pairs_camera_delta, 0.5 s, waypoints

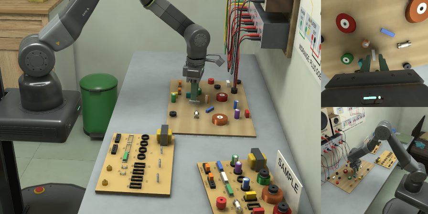R 126 -43 1598, -1 89 45, -24 44 -87, 24. Base. Camera 735, 1 -89 -46

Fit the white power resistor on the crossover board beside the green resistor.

position x=+0 y=+16 z=+8 | base forward=+0 left=+0 turn_left=+0.0
